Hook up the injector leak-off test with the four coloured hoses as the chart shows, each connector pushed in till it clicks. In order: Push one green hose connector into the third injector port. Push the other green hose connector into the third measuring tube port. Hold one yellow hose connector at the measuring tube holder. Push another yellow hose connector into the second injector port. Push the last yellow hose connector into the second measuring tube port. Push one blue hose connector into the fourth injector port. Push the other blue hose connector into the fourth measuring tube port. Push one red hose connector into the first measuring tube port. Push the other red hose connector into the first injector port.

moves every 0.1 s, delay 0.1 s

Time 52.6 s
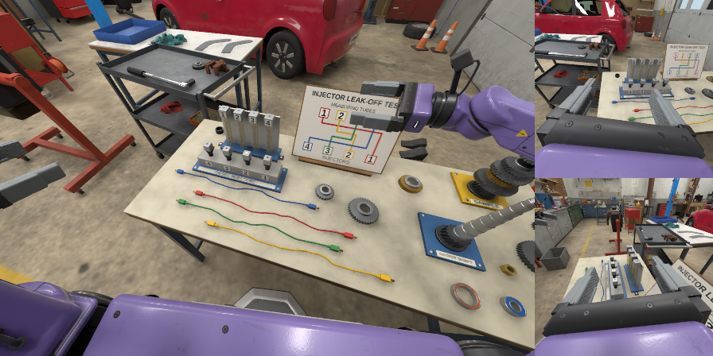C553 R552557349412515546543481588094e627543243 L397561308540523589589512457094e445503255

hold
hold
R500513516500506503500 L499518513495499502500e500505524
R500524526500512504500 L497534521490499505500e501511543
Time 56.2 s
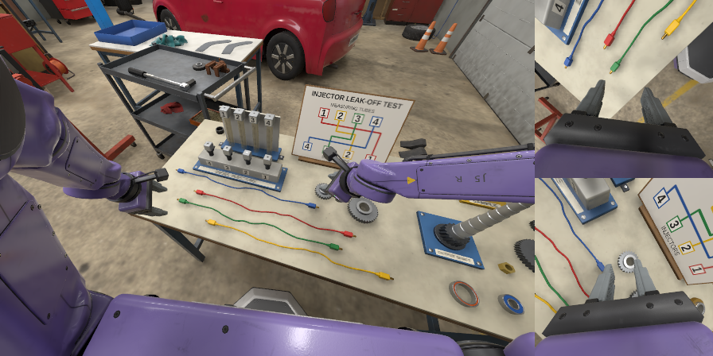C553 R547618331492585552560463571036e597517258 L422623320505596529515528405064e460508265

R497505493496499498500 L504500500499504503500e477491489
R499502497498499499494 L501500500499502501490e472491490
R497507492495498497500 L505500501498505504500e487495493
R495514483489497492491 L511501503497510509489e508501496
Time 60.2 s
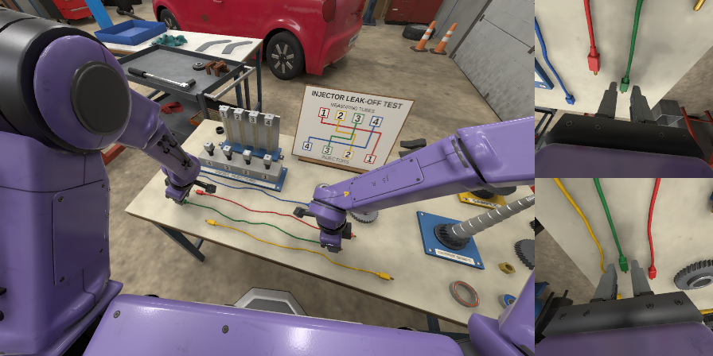C553 R552643294530595490531500595027e580523278 L425643334463592511471500404026e458520288

L500509500
R500504500
hold
R500500500500500500473 L500500499500500500474
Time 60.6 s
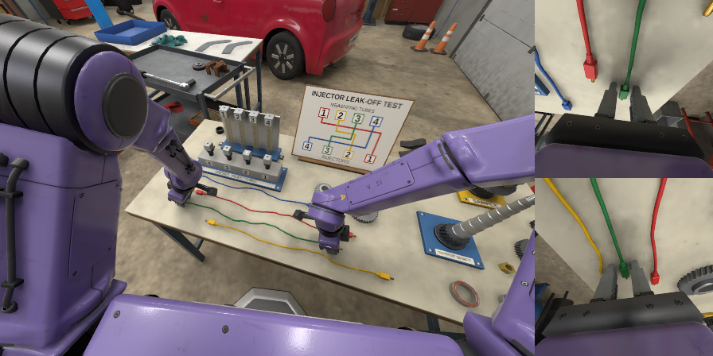C553 R552645294530595490531500595027e579524280 L425645335463592511471500404026e459521289

hold
hold
L500500500
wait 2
R496483506504502502500e504489487 L502490501503499496500
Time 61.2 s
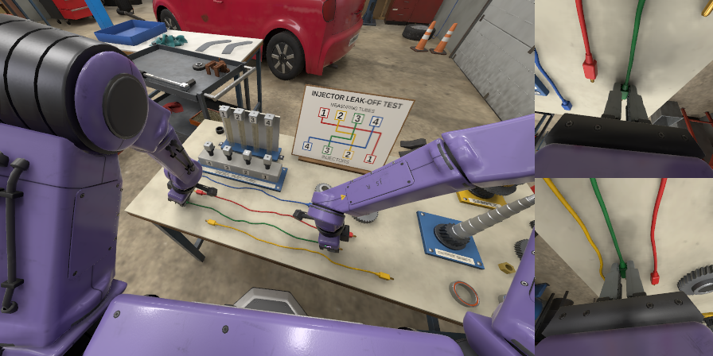C553 R552645294530595490531500595014e579524280 L425645334463592511471500404014e459521289

R491466513508503504500e511479473 L504479502506497492500
R487448518513505507500 L506468503509494488500
R486440519516506508500 L506463502510493484500
R485437520518508509500 L507461503510492482500
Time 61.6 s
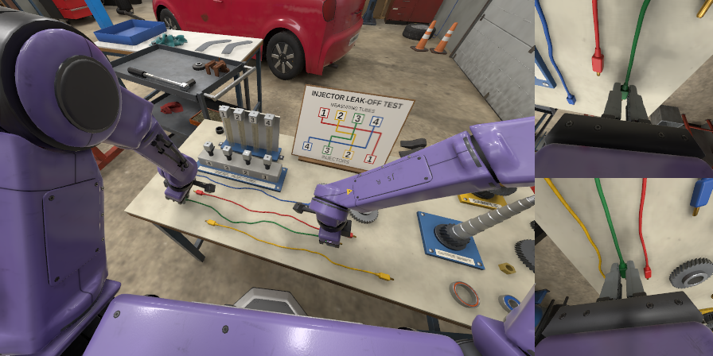C553 R549634298525597498535493593014e585517269 L426639335471594516475509404014e450514282

R484438522518508510500e530487454 L507462504510492481500
R482439524518508511500e537499464 L508462506510492481500
R481443525517508512500e541511477 L508464505509492481500
R484452524515507511500e536516489 L508469504506493483500e474490469
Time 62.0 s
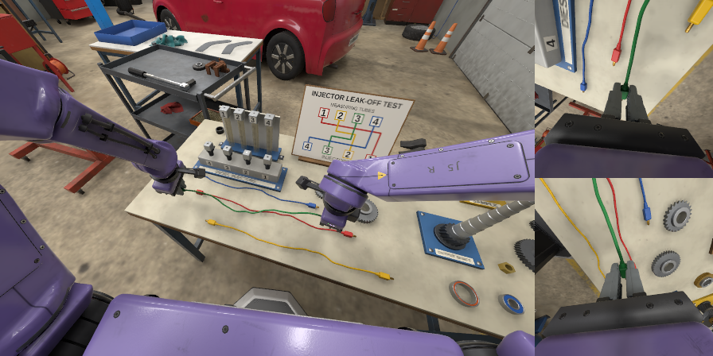C553 R544614305514598516545479587014e596515256 L428626337489596526487524404014e433507269

R486462521512506509500e527516497 L506475503504494485500e506492479
R488471519510505508500e520514502 L505480504503494488500e536493489
R487473521510505508500e516515506 L505479508505495488500e549496493
R483471527512506510500e512513508 L508474511506494486500e548499495
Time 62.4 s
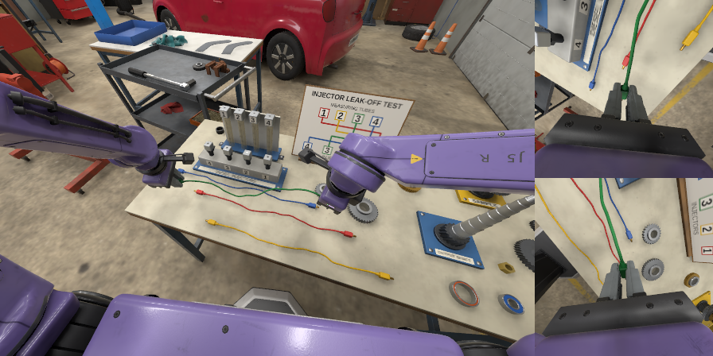C553 R539601312506595529553472580014e604520256 L430618337503595530499530405014e439504263

R478467535514506512500 L510469514507493482500e539500495
R474467543515507514500 L512467517507493479500e522500496
R471470548516507515500 L513468520507493477500e507500499
R470474551516507516500 L514471523506493477500e494500502
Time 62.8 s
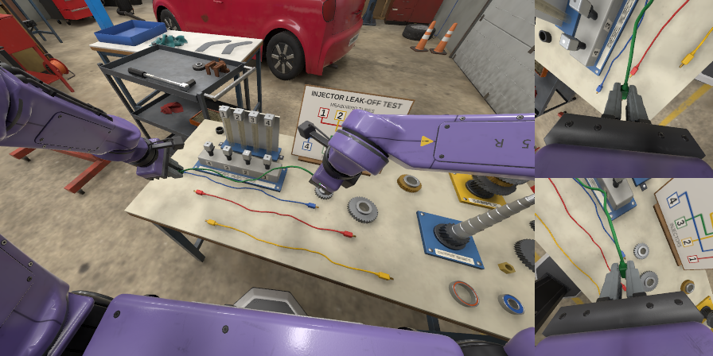C553 R532591324496590543562469572014e604522259 L433608342518591537512535407014e449504262

R469478554516506517500 L515474526505493477500e482500505
R470480555515506518500 L516479528503493477500
R470481555515505518500 L517484531503493477500
R469481556514505518500 L518489532502494477500
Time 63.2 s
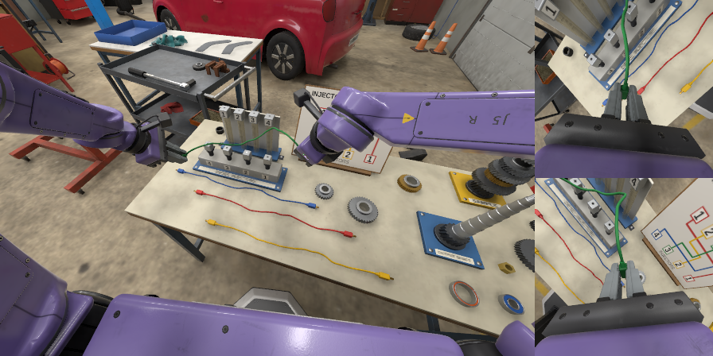C553 R522584341484580558573470561014e600523266 L438600350537582544529534411014e442505265

R469482556514504518500e481505523 L518493533502494477500
R469485557514504519500 L519497532501495476500
R469489557514504520500 L520501531500495476500
R469495557514503520500 L522504530500496476500
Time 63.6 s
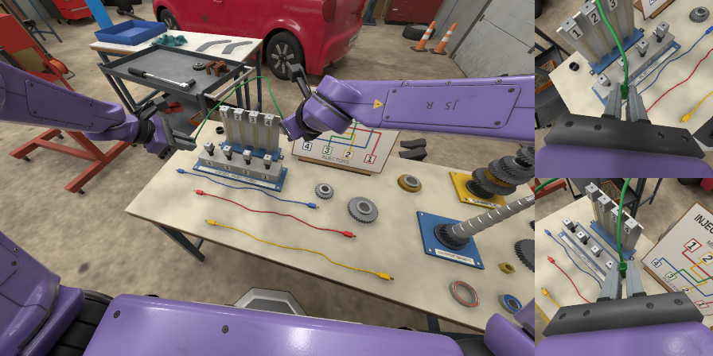C553 R513578357474568569581476554014e595524272 L444598359552571547541528413014e433507270

R469501558513503520500 L523508529500496476500e465524529
R469508558513502520500 L524511527499497477500
R470514557512501520500 L524515525499497477500
R470520556511500518500 L525518522498498479500e468534530
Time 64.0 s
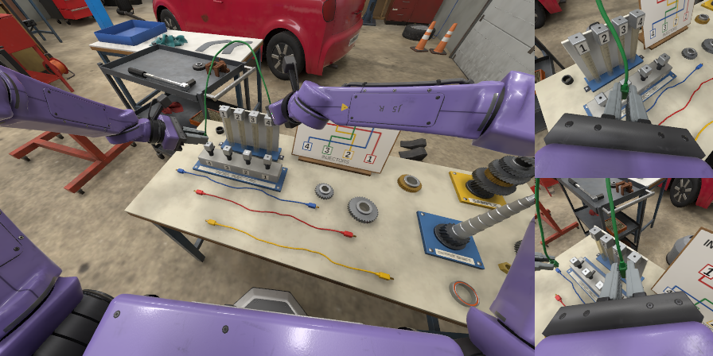C553 R502578378463548580587489547014e587535286 L452600370569553549551513415014e419517281

R471524554509500515500 L525521520498499482500e473535529
R473525551506500511500 L524521517499499488500
R476523544504500507500 L521520514499500493500
R484516529 L515513508
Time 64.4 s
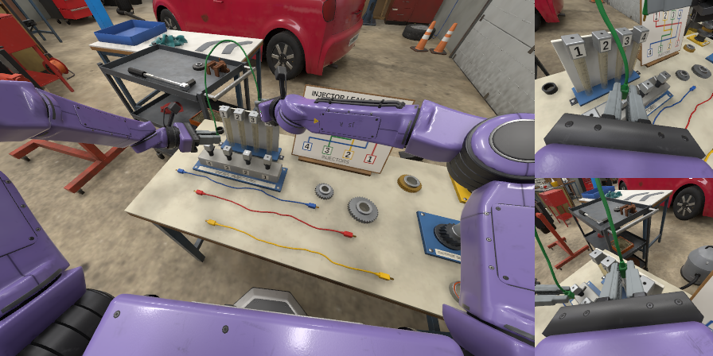C553 R493585396457534583589499546014e578551297 L460607377577540550554501416014e412527290

L508507503500500499500
hold
hold
hold
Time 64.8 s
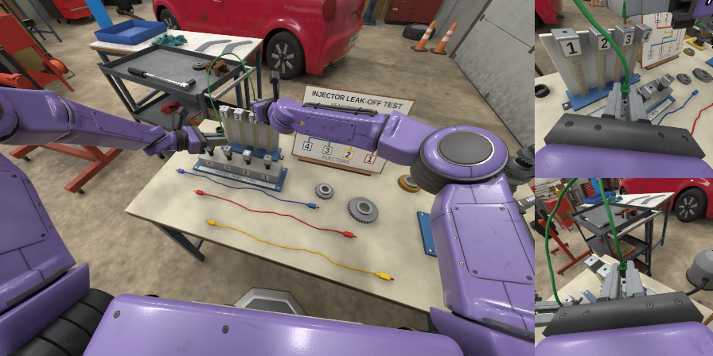C553 R490588402456532584589500546014e574554299 L463610378578539550554500416014e412529292

hold
hold
hold
hold
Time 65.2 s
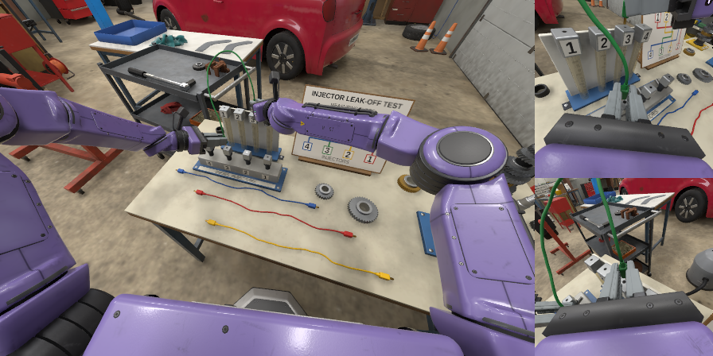C553 R490589401456532584589500546014e574554299 L463610378578539550554500416014e412529292

hold
hold
hold
R498500498 L502500497
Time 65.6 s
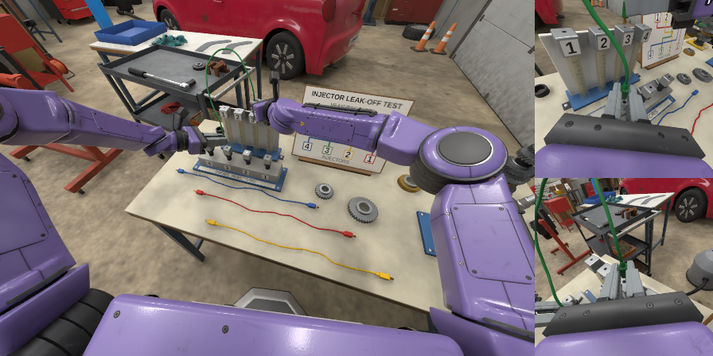C553 R490589401456532584589500546014e574554299 L463610378578539550554500416014e412529292

R496501496 L503501494
R496503496 L503504494
R498506497 L502506496
R499508499 L501508498
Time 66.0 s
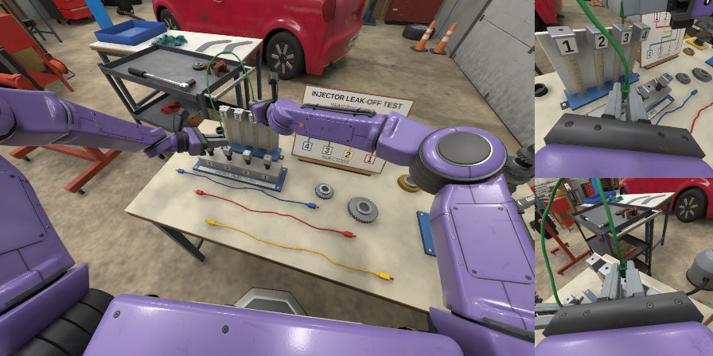C553 R489589401456532584589500546014e574555299 L463610377577539550554500416014e412529292

R500510500 L501510500
L500508500
hold
L500505500499500500500
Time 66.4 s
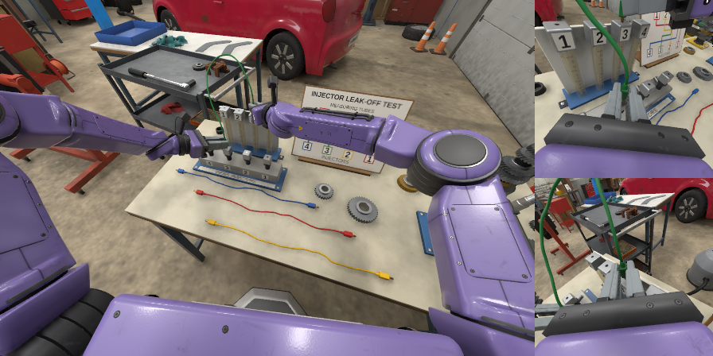C552 R489591401456531584589500546014e574557300 L464612377578538550554501416014e411530293

hold
hold
R499508501 L500507500
R499512501 L500511500
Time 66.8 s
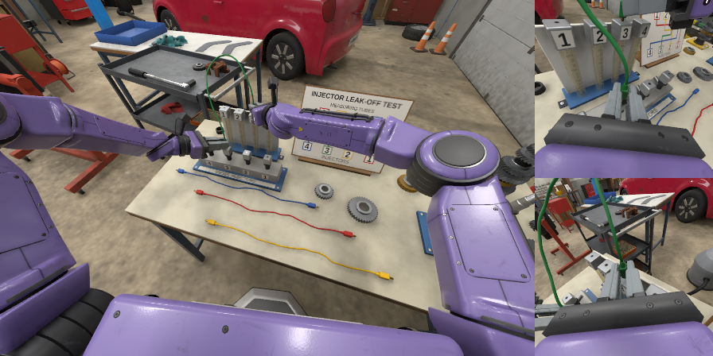C553 R489591401456531584589500546014e574557300 L464613377578538550554500416014e411530293

R499517501 L500515500
R499520501 L500518500
R499520501 L500518500
hold
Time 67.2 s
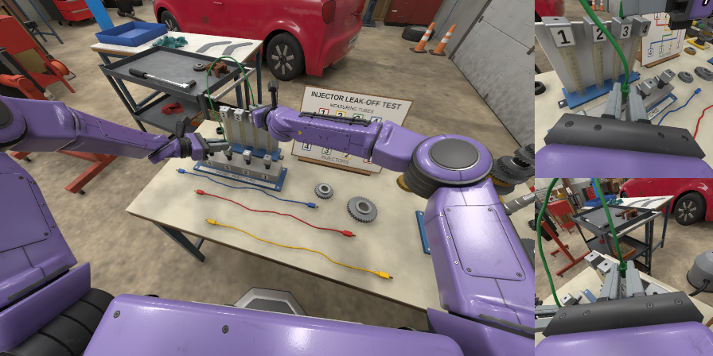C552 R489593401456529585589500546014e575560302 L463614378578536551554501416014e409533295

L500514500
hold
hold
R499510501 L500510500
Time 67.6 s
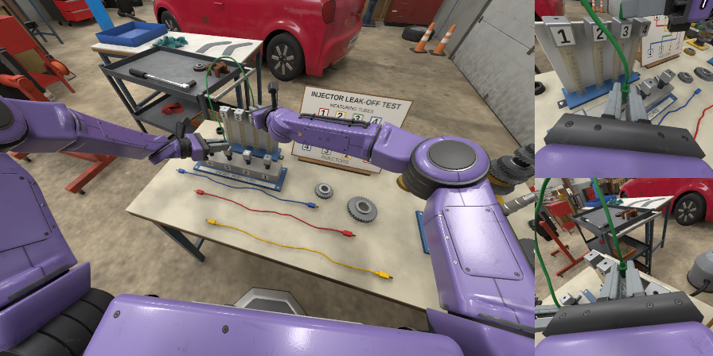C552 R489593402456529585589500546014e575560302 L463614378578536551554501416014e409533296

R499506501 L500506500e508495500
R499503501 L500502500
R499500501 L500500500
L500499500
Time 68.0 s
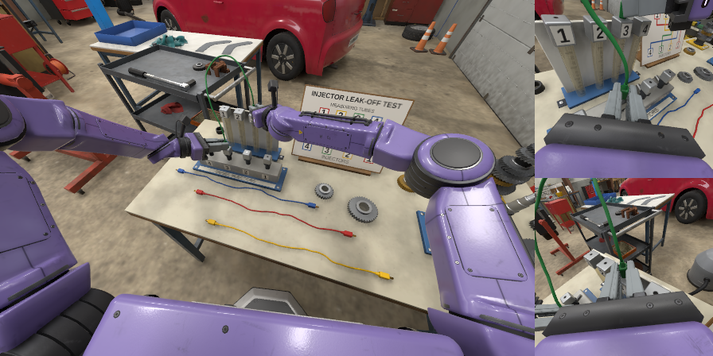C553 R489592401456531584589500546014e575559300 L463614377578537550554500416014e410532294

hold
hold
hold
R500499500500500500512 L500499500500500500512
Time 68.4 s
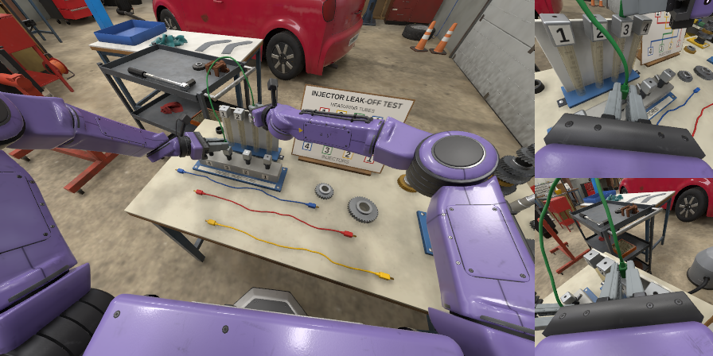C553 R489592400456532584589500546014e574557300 L464614377578539550554500416014e411531293

hold
hold
R500500500
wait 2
R508494484499500498500 L485493490
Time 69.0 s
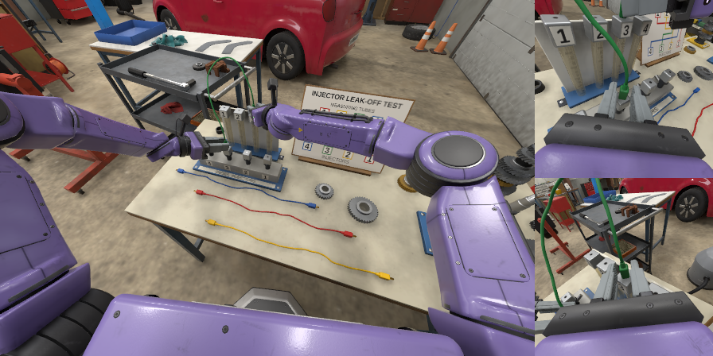C553 R489592400456532584589500546026e574557300 L464614377578539550554500416026e411530293

R517487467498500496500 L470486480
R526480450495500491500 L456481468501502501500e481482469
R529478442492499486500 L452483461502505501500e481483468
R531479441489498482500 L458494454505510503500e483489473
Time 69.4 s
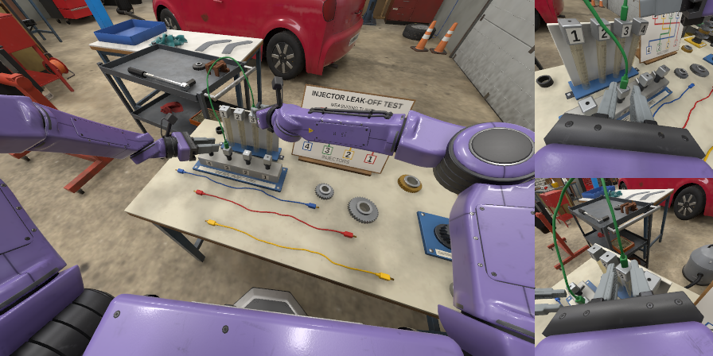C553 R495587388458538582588495547026e583546294 L452609369578539549553501415026e406526285

R530481444487498480500 L469506451507515505500
R530482446486497479500 L488514451510519507500
R529481446485497478500 L506515455511521507500
R530482445485496478500 L524513462513520508500
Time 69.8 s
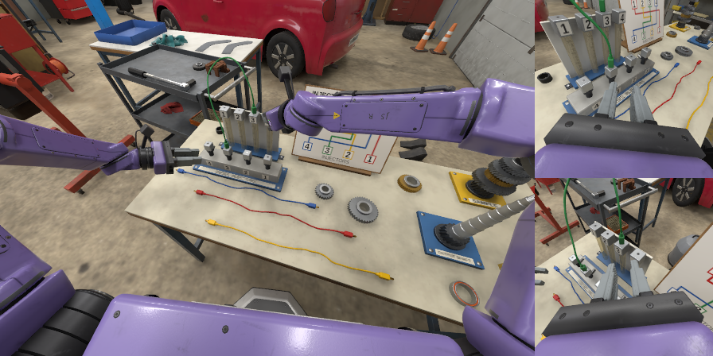C553 R505581370467558575584482551026e589528280 L446611353583540538536513408026e402524279

R532484444484495479500 L536509469514519508500
R534490445484494480500 L545505477516517508500e513493504
R537496447483493480500 L549502482517515509500e517492505
R540504450483493481500 L552501486518514510500e519490505
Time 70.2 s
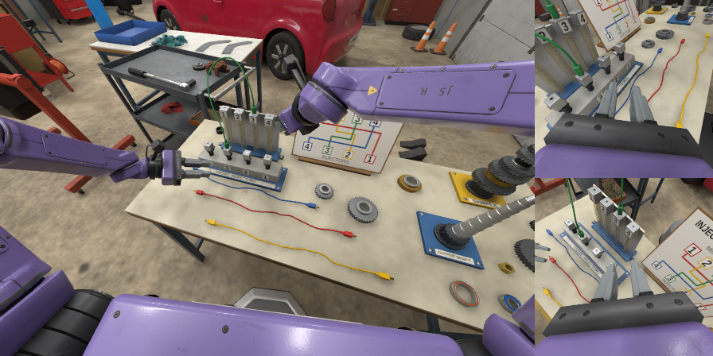C553 R516577352478575562576473559026e594521269 L458614345586542529516532406026e405523280

R542510452483493481500 L553500487518512511500e520490503
R543514453482493482500 L554501485518512512500e521490503
R544516454482492482500 L554503484517510513500e523489501
R545516454481492483500 L549503488515506515500e526486498
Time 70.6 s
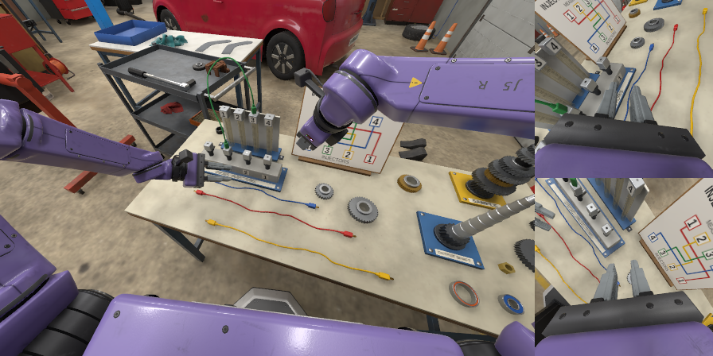C553 R529580337491588546565470570026e600520261 L476614340584547526498551414026e412519281

R545518455481491483500 L541503493512500518500
R544520456481491484500 L531505496510497520500
R543523456480491484500e515506489 L523509496508497521500
R541528458480491485500e516510495 L516511494509502519500
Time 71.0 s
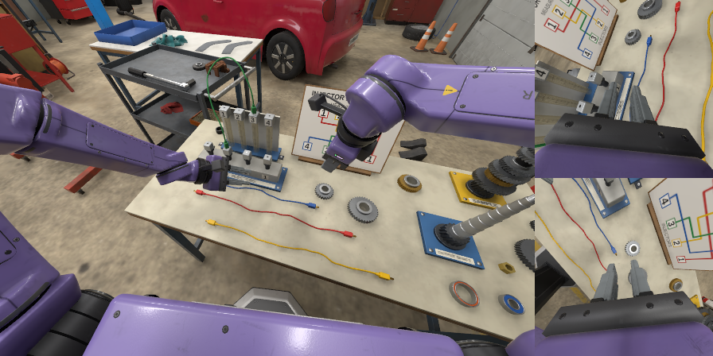C553 R542585325502596529554474580026e604521257 L487615338575558532488559420026e419515280

R539533461479491486500e513510499 L509510496511507516500
R536541465479491487500 L493507504514507514500
R532546468479491487500 L476506512515504514500
R526550473480492489500 L461510512511497515500
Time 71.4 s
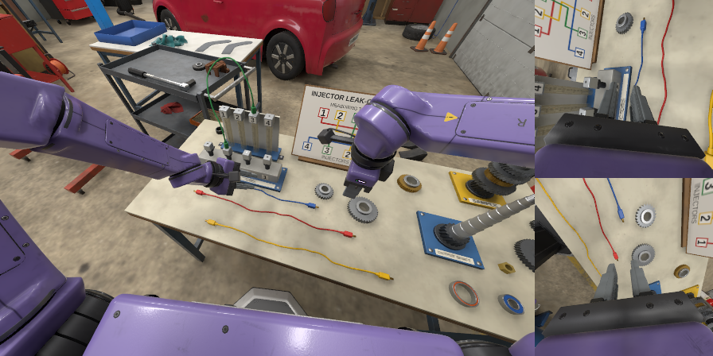C553 R555599311517598505540488591026e609524256 L487619339563567538470566431026e429511278

R521550478483493490500 L455516508505491517500
R514537485488495494500 L459517504499487518500
L465513502497486520500
L472508498495486520500
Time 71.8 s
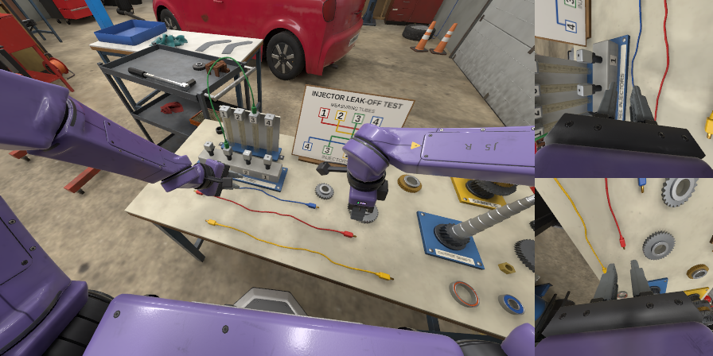C553 R561612305525596491534500594026e608526261 L474623341545577546465562430026e437509274

L476505492493487520500
L480504487490488520500
L481505483489490520500
L482507479488491520500
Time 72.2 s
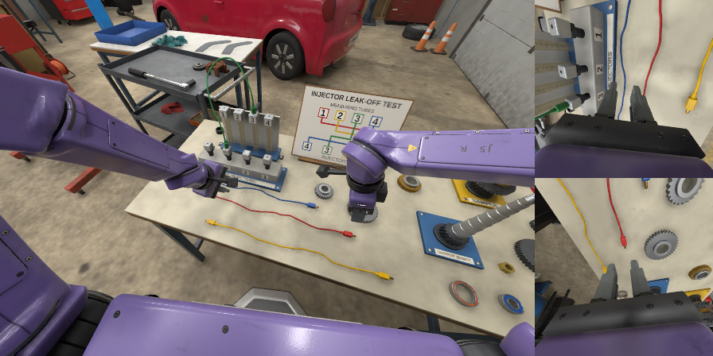C553 R561612305525596491534500594026e608526262 L467625338520588542463547420026e433508272

L483511475488491520500
L486515470487491520500
L487518467486492520500
L486519466486492519500
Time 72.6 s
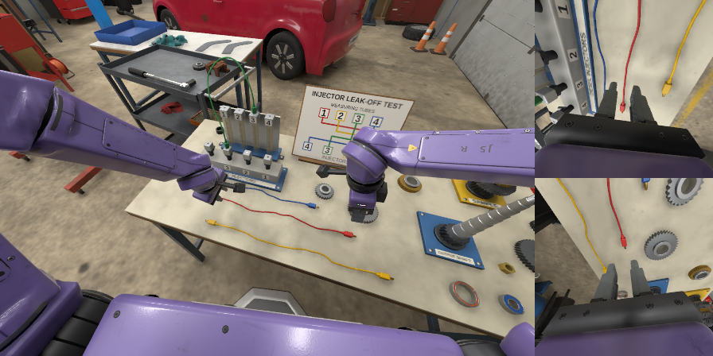C553 R561612305525596491534500594026e608526262 L462629329495595530463527411026e433509274

L484519465486492519500e526505513
L484515466487492518500e526505511
L486510468488494517500e523504509
L491504477491496512500e514503506
